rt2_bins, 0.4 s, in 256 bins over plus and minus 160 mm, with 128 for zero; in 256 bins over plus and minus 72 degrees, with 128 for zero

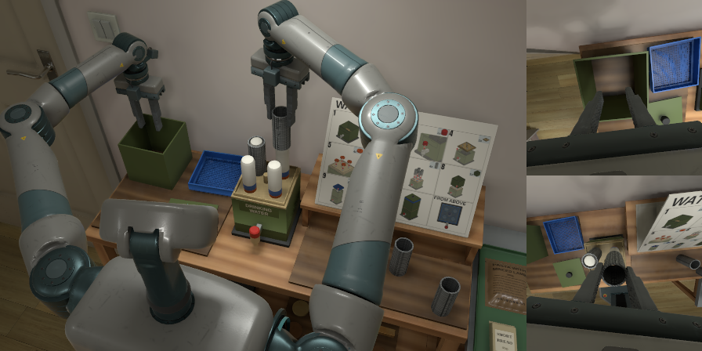R 655 37 369, 0 0 -100, -21 -98 0, 45. L 696 468 198, 0 0 -100, 6 -100 0, 46. Base. Camera -257 -295 1175, 64 27 -72, 35 -94 -4

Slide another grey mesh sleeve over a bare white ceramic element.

0 128 128 82 128 128 128 171 128 128 128 128 128 128 164 128 128 128
